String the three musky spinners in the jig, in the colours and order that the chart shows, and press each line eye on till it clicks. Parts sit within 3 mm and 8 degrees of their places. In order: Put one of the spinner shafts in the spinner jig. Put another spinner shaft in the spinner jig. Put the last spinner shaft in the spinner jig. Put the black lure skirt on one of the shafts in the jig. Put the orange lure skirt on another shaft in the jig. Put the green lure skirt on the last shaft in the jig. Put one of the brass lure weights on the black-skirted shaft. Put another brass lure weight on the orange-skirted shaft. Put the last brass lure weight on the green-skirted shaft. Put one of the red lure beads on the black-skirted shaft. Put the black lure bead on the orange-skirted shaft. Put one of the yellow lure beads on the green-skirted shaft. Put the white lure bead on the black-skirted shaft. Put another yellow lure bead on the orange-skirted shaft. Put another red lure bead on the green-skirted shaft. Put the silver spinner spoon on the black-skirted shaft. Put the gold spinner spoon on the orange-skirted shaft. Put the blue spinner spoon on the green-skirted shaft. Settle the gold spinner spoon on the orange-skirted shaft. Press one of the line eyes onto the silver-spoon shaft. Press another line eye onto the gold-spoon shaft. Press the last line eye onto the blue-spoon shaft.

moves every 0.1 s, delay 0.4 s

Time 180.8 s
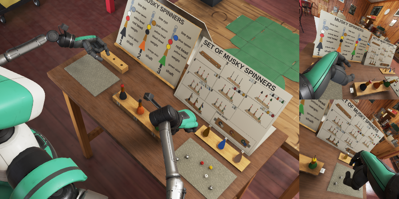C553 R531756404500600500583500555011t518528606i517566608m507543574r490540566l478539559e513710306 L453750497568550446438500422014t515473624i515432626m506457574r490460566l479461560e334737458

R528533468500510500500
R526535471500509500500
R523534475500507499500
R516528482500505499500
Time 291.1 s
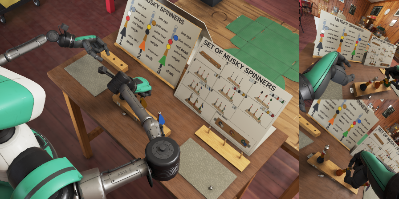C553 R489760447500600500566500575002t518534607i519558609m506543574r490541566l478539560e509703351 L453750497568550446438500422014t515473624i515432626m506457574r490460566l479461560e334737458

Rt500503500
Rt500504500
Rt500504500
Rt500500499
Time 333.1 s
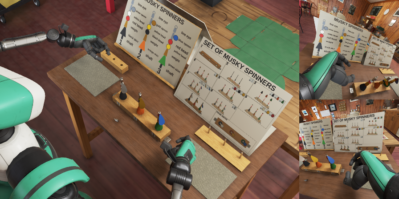C553 R519761394459572557579497561011t518529606i518565607m507544574r490540566l478539559e497704273 L453750497568550446438501422017t515476624i515430625m506457574r490460566l479461560e331720464

R481500514488498487500
R481500516487497486500
R480499519487497486500
R478498522487497486500
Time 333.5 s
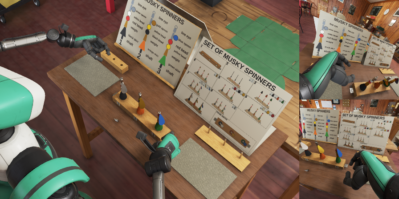C553 R507763398469584545577494564011t518529606i518565607m507544574r490540566l478539559e500706276 L453750497568550446438501422017t515476624i515430625m506457574r490460566l479461560e331720464

R477498524486497486500e519511557
R477499525486497485500e516508563
R476498526487497485500
R475498525487497485500
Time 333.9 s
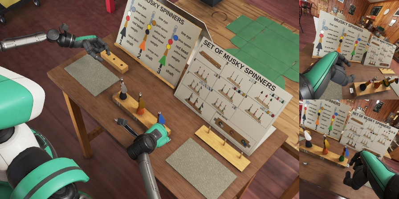C553 R500763404485595528573491568011t518529606i518565607m507544574r490540566l478539559e507711288 L453750497568550446438501422017t515476624i515430625m506457574r490460566l479461560e331720464

R475499525486497486500
R476499525486497486500
R476499525487497486500
R475499525487497485500e483483565
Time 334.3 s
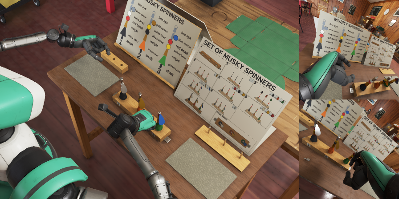C553 R492763414504600509568491573011t518529606i518565607m507544574r490540566l478539559e513715312 L453750497568550446438501422017t515476624i515430625m506457574r490460566l479461560e331720464

R475500525487497485500e478471564
R476499525487497486500e471466561
R476500525487497486500e465471556
R478501523487497486500e462482549
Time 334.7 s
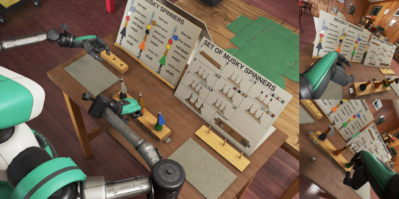C553 R483762423524597490563493577011t518529606i518565607m507544574r490540566l478539559e512715340 L453750497568550446438501422017t515476624i515430625m506457574r490460566l479461560e331720464

R480503520487497486500e463497540
R484504516488497487500e467509531
R487505513489497488500e472515523
R489512511492498491500e477523516
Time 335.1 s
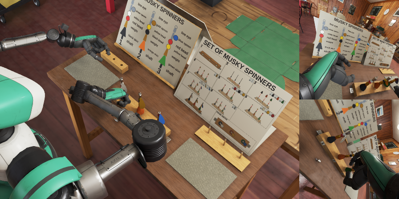C553 R474762433544586474558495581011t518529606i518565607m507544574r490540566l478539559e501703365 L453750497568550446438501422017t515476624i515430625m506457574r490460566l479461560e331720464

R488522513e479532511
R489535511e483542504
R494546506e486548497
R498546501e489543493
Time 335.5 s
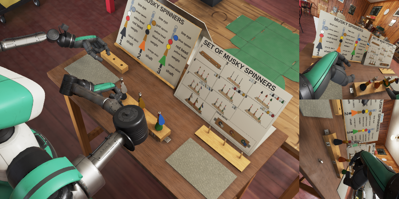C553 R469763440559571462555500584011t518529606i518565607m507544574r490540566l478539559e487705379 L453750497568550446438501422017t515476624i515430625m506457574r490460566l479461560e331720464

R500535500e492527494
R500520500501499500500e496513497
R500509500
hold
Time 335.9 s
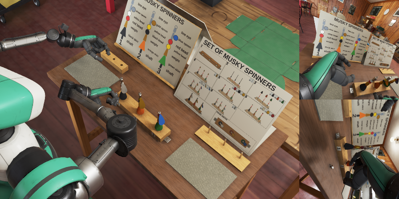C553 R465778443560569460555501584011t518529606i518565607m507544574r490540566l478539559e479720382 L453750497568550446438501422017t515476624i515430625m506457574r490460566l479461560e331720464

hold
hold
R504503498
R507508496500501500500e503508494
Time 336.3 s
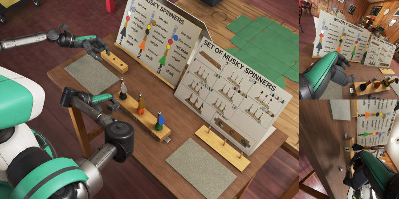C553 R465786443560569461554500584011t518529606i518565607m507544574r490540566l478539559e477728380 L453750497568550446438501422017t515476624i515430625m506457574r490460566l479461560e331720464

R510513494500502500500e503515491
R511515493500503500500e503514491
R508515494
R504513497
R501510499
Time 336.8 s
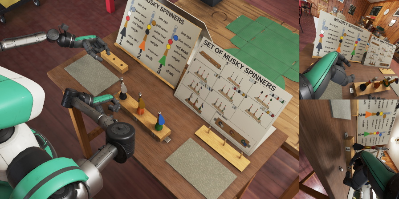C553 R466787443560570461554500584011t518529606i518565607m507544574r490540566l478539559e478729379 L453750497568550446438501422017t515476624i515430625m506457574r490460566l479461560e331720464

R500507500
hold
hold
Rt500502501i500498501
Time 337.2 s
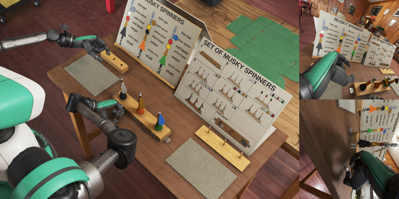C553 R469793441559570459557500582011t518529606i518565607m507544574r490540566l478539559e478733377 L453750497568550446438501422017t515476624i515430625m506457574r490460566l479461560e331720464

Rt500504501i500496501
Ri500495500
Rt501504500i501495500
Ri501494500
Ri501495500
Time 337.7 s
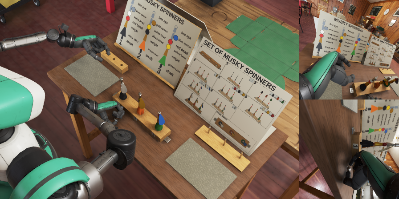C553 R469795441559570459557500582010t517529606i518565608m507544574r490540566l478539559e478734377 L453750497568550446438501422017t515476624i515430625m506457574r490460566l479461560e331720464

Rt500502500i500495500
Rt500498499i500499499
Rt500501498i500497498m500500499r500500499l500500499
Rt501503498i501496497m500500497r500500497l501500497
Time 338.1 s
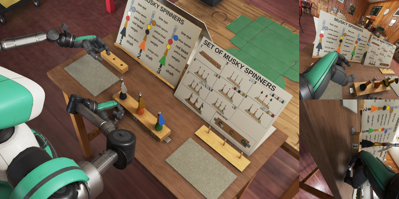C553 R469795441559570460557500582003t517533606i518560608m507544574r490540566l478539559e478734377 L453750497568550446438501422017t515476624i515430625m506457574r490460566l479461560e331720464

hold
Ri501496499m500500497r500500497
Rt500504499m500500497r500500497l501501498
Rm500500497l501500498
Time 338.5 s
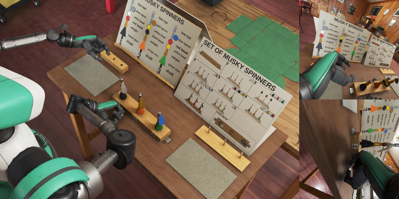C553 R470795441559570459557500582003t518533606i518558608m507544574r490540566l478539559e478734377 L453750497568550446438501422017t515476624i515430625m506457574r490460566l479461560e331720464

Ri500495499m500500497r500500497l500500498
R500500499m500500497r500500497l500500498
R500495499
R500489499t501504498m500500497r500501497l500501498
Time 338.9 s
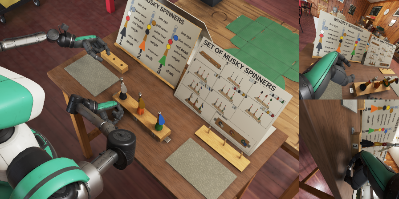C553 R469795441559570459557500582001t518534606i519557607m507544570r490540562l479540556e478734377 L453750497568550446438501422017t515476624i515430625m506457574r490460566l479461560e331720464

R499481498501500502500m500500497
R498476495503501504500t501503499i501497498m500501498r500502499l500501499
R500477492504501504500m500500501r500502501l500500501
R504483489504501505500t500503499m500500503r500501502
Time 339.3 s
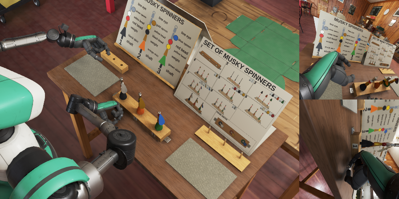C553 R469794440559570459557500582000t517534606i519556608m507544566r490540559l479540553e478734377 L453750497568550446438501422017t515476624i515430625m506457574r490460566l479461560e331720464

R508489488505501507500e522490487
R512493486507502509500l500500501e527485483
R519496481509502511500i500497499e535480474
R525496475511502514500m500500501r499500501e541477464
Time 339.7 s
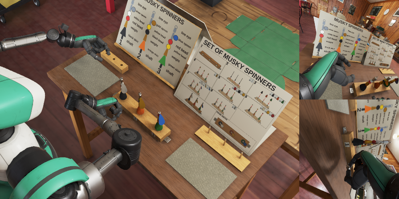C553 R469786439556573462557499582001t518534606i519556608m507544564r490542557l478541552e483730375 L453750497568550446438501422017t515476624i515430625m506457574r490460566l479461560e331720464

R528496472512502515500l501500501e542473456
R528496471512503515500i501496498l501500500e537478449
R528496471512503515500t501504498m500500499r500500499
R528496471512503516500i501495497m500500498r500500498l500500499
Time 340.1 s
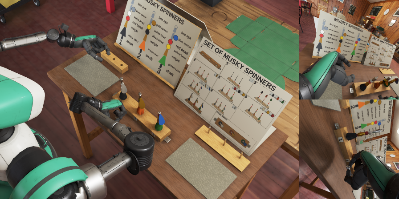C553 R473783433546583469559498581001t518534606i519556608m507544567r490542559l478541554e494725367 L453750497568550446438501422017t515476624i515430625m506457574r490460566l479461560e331720464

R528496471512502516500t501505498m500500497r500501497l500501498
R529497471512502515500
R529497471512502515500m500501498r500501498l500501498
R528498471512502515500
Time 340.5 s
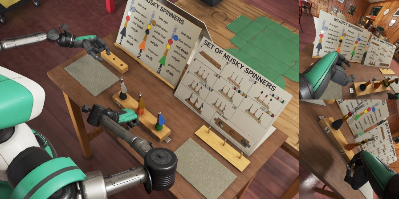C553 R484782422527595484562496578000t518534606i519556609m507544567r490542560l479541554e509716346 L453750497568550446438501422017t515476624i515430625m506457574r490460566l479461560e331720464

R528498471513502515500
R527498472513503515500t500504499i501496498
R525499476512503515500t500503499m500500501r500500501l501499501
R523500481511502514500t500504499
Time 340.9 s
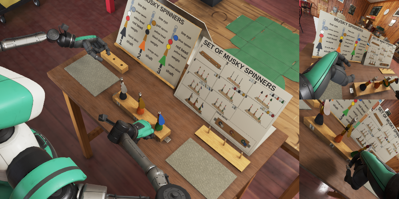C553 R494781411505600500565496576000t518535606i519556608m507544564r490543557l478542552e514714317 L453750497568550446438501422017t515476624i515430625m506457574r490460566l479461560e331720464

R525502484510501512500t500502499i500497499m500499502r500499502l501499502
R528504485509501510500m500499502r500499502
R532507488508502510500m500499502r500499502l500500502
R537510490508502511500t501503499m500500502
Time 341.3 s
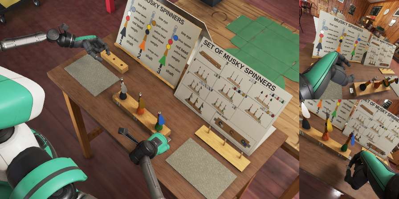C553 R504780400485597518568497573001t518535606i519556608m507545564r490543557l478542551e509710292 L453750497568550446438501422017t515476624i515430625m506457574r490460566l479461560e331720464

R537511492509502510500
R532510494508502509500
R526509497507501508500
R520510498505501505500r500500501
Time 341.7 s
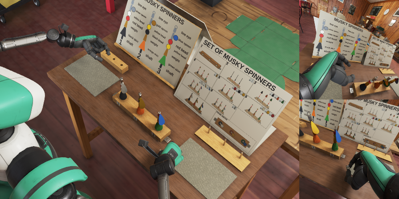C553 R514782394471590531570498571001t517534606i518556609m507544566r490542559l479541553e504708283 L453750497568550446438501422017t515476624i515430625m506457574r490460566l479461560e331720464

R514513499503501503500e500516504
R508515499l501499501e497522501
R504518499501500501500e494526499
R502514499e494521499
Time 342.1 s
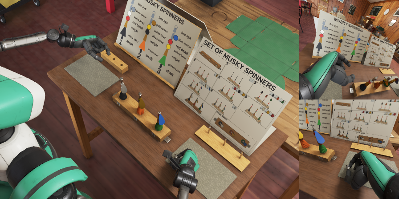C553 R527786392460582541572500570001t518534607i518556609m507544567r490541560l478541554e505709284 L453750497568550446438501422017t515476624i515430625m506457574r490460566l479461560e331720464

R500509499e496512499
R500502500
hold
Ri501497498
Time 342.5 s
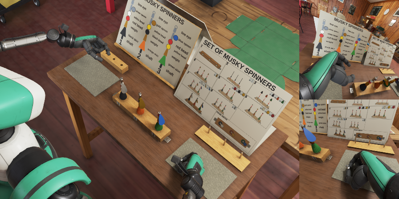C553 R531792392457579544572500569001t518534607i518556609m507544567r490541561l479540555e504717285 L453750497568550446438501422017t515476624i515430625m506457574r490460566l479461560e331720464

hold
R500501500
R500503500
R499504500i500496498r500500499l500501499
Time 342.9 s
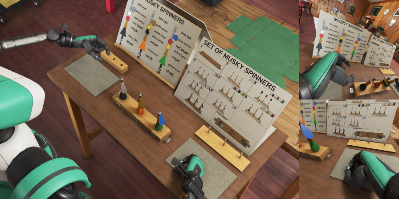C553 R531794392458579544572500569001t518534607i518556609m507544567r490541561l479540555e503720285 L453750497568550446438501422017t515476624i515430625m506457574r490460566l479461560e331720464

R500499500t500504498m500500499
R499499500r500501498l500501499
Rm500500498l500500499
Rr500501498l500500499
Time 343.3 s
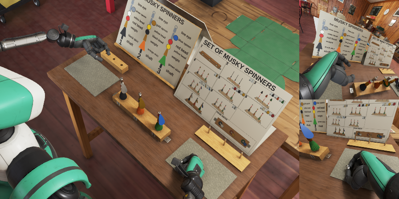C553 R531794392458579545572500569001t518534607i519556608m507544567r490541561l479540555e503720285 L453750497568550446438501422017t515476624i515430625m506457574r490460566l479461560e331720464

hold
hold
Rt501503499i501497498
Rt500501500i500499500
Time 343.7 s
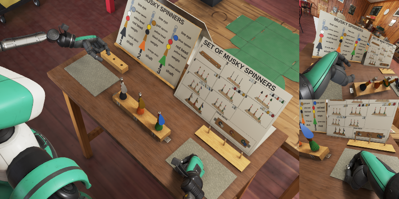C553 R531794392458579544572500569000t518534606i519556608m507544566r490542559l479541554e502721284 L453750497568550446438501422017t515476624i515430625m506457574r490460566l479461560e331720464

Rt500499500i500501500
Rt500498500i500501500
Rt500498500i500502499
Rt500497500i500502500
Rt500494501i499507500m500500502r500499502l500500501
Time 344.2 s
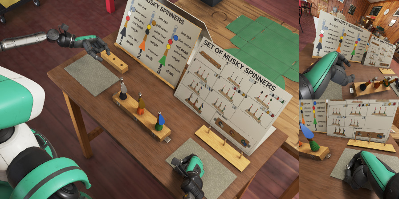C553 R531794392458579544572500569001t518534607i519556609m507544565r490542558l478541553e502721284 L453750497568550446438501422017t515476624i515430625m506457574r490460566l479461560e331720464

Rt500494501i499509500m500499505r500498504l501498503
Rt500497499m499500506r500499505l501497504
Rt500500499m499500506r500499505l501498505
Rr500500504l500499504
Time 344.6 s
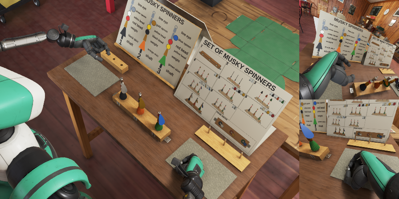C553 R531794392458579544572500569005t518531607i518558608m507544565r490542558l478541553e502721284 L453750497568550446438501422017t515476624i515430625m506457574r490460566l479461560e331720464

Rm500500503l500500504
Rl500501504
Rl500502504
hold
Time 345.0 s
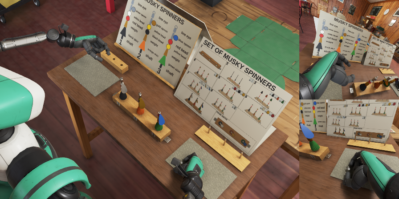C553 R531794392458579544572500569013t518527606i517567608m506544572r490541564l479538558e502721284 L453750497568550446438501422017t515476624i515430625m506457574r490460566l479461560e331720464

Rt500502500i500498500l500501500
R499499500498501499500t500502499i500497498m500500499l500500498
R499497501496501497500t500505499i501495498m500500497r500500497
R498494501493502495500i501495498l501500497
R498493501490503493500t500503499m500500497r500500497l501500497
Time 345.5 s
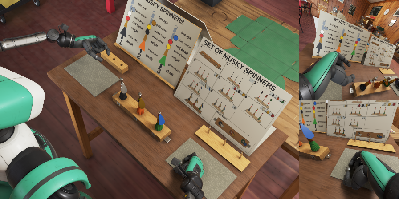C553 R531794392458579544572500569013t518527606i517567608m506544574r490541566l479539562e502721284 L453750497568550446438501422017t515476624i515430625m506457574r490460566l479461560e331720464

R498491501488504491500t500498501i499502501m500500502r500500502l500500499
R498491502487505489500r500500502l500500501
R499490502486505488500m500500502
R499491502486505488500m500500502r500500502l500500501
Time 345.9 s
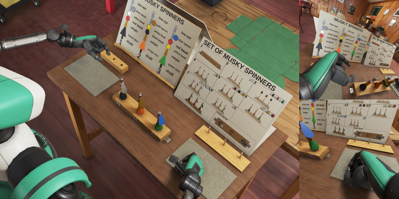C553 R531793392462583540573501568007t518531605i518563606m506544572r490541564l479539560e503718284 L453750497568550446438501422017t515476624i515430625m506457574r490460566l479461560e331720464

R499491502486505488500m500500501
R499491501486505488500
R499492501488504490500
R500494500490503492500e506500513
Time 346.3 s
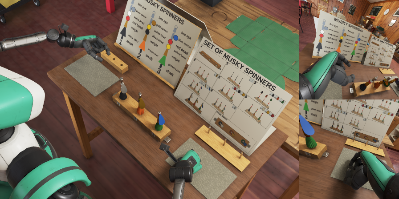C553 R531790392477594526578502563009t518530606i518564607m506544573r490541565l479539559e504717285 L453750497568550446438501422017t515476624i515430625m506457574r490460566l479461560e331720464

R500496500492502494500e505500511
R501497499494502496500
R500499499496501498500
hold
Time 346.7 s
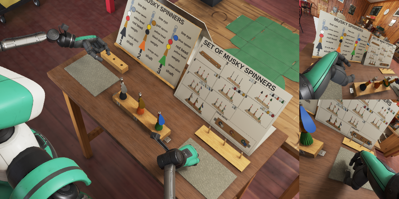C553 R531787391493599509582500557009t518530606i518565607m506543574r490541566l479539560e506719290 L453750497568550446438501422017t515476624i515430625m506457574r490460566l479461560e331720464

hold
hold
R500506500
R500513500
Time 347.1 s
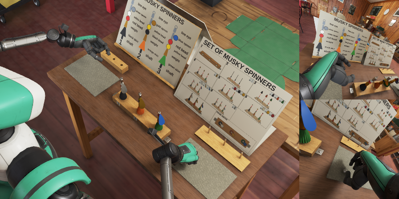C553 R532786391500600501584500555009t518530606i518565607m506543574r490541566l479539560e507719293 L453750497568550446438501422017t515476624i515430625m506457574r490460566l479461560e331720464

R499519500
R499521500
R500517499
R500511500
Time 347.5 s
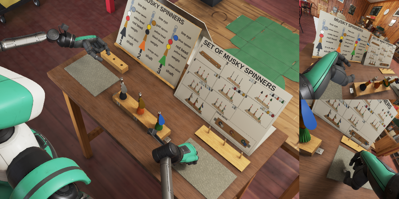C553 R532787391500600500584500555009t518530606i518565607m506543574r490541566l479539560e507720293 L453750497568550446438501422017t515476624i515430625m506457574r490460566l479461560e331720464

R500504500
R500502500
hold
Rt500503500i500498500
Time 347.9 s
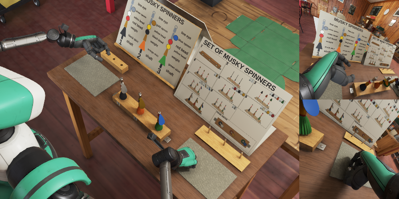C553 R532795391500600500584500555009t518530606i518565607m506543574r490541566l479539560e507722295 L453750497568550446438501422017t515476624i515430625m506457574r490460566l479461560e331720464

Rt500505500i501496501
hold
Ri501495500
Ri500495500
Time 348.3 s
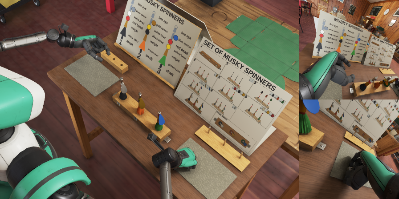C553 R532795391500600500584500555009t518530606i518565607m506543574r490541566l479539560e507723295 L453750497568550446438501422017t515476624i515430625m506457574r490460566l479461560e331720464

Rt500501500i500495500
Rt500498500i500499500
Rt500501498i500498498m500500499r500500499l500500499
Rt501504497i501497497m500500497r500500497l500500497
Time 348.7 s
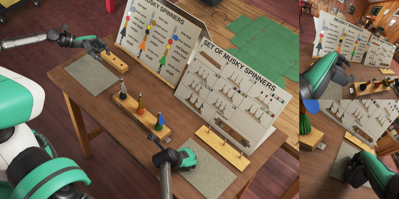C553 R532795391500600500584500555002t518534606i519560608m506543574r490541566l479539560e507723295 L453750497568550446438501422017t515476624i515430625m506457574r490460566l479461560e331720464

Rt501505497i501496498l501500497
Rt501505498i501495498m500500497r500500497
Rm500500497r499500497l501501497
Rt500505498m500500497
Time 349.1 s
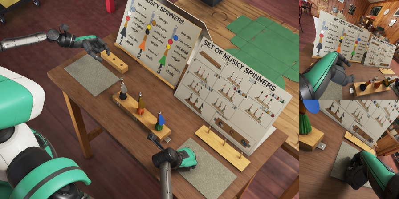C553 R532795391500600500584500555002t518534606i518558607m506543574r491541566l479539559e507723295 L453750497568550446438501422017t515476624i515430625m506457574r490460566l479461560e331720464

Rm500500497r500500497
Rt500506498i501495498m500500497r500501497l500500498
R500498500m500500497l500500498
R500493500
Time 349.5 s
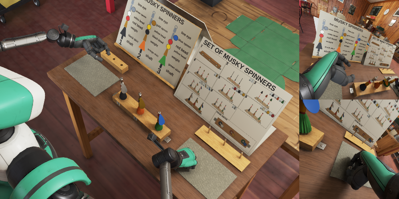C553 R532795391500600500584500555001t518535605i519557607m506544570r490540562l479540556e507723295 L453750497568550446438501422017t515476624i515430625m506457574r490460566l479461560e331720464

R500485500t501505498m500500497r500501497l500501498
R500473500
R498462503
R494455511500498499500m500501499r499501499l500501499
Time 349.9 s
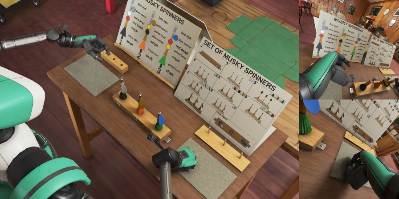C553 R532795391500600500584500555000t517535606i519557607m506544566r490541559l479540553e507723295 L453750497568550446438501422017t515476624i515430625m506457574r490460566l479461560e331720464

R488452521500496499500
R484452528501494498500
R482454531501494498500
R479458535500494498500
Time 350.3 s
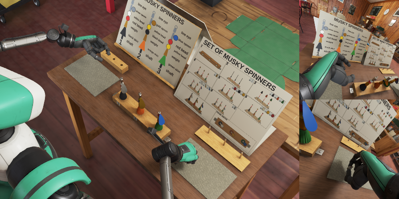C553 R531783392500600500584500555000t518535606i519557607m506544563r490542556l478541551e507720293 L453750497568550446438501422017t515476624i515430625m506457574r490460566l479461560e331720464

R477464539500493498500
R475476544501494498500
R474486545501495498500
R479495537500496499500
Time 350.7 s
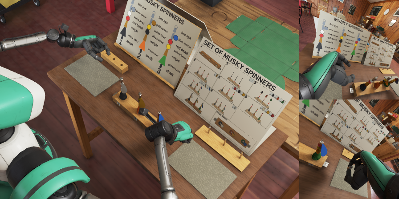C553 R525764403503600502579497561001t518535606i519557607m506545563r489543556l478542551e510718300 L453750497568550446438501422017t515476624i515430625m506457574r490460566l479461560e331720464

R486499525500497499500
R493501511
hold
R500500499
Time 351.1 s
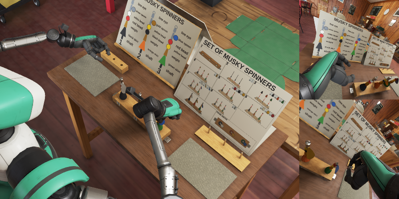C553 R516755421505600502574494567001t518535606i519557607m506545563r489543556l478542551e513719318 L453750497568550446438501422017t515476624i515430625m506457574r490460566l479461560e331720464

hold
hold
R499501502501500500500
R497501502
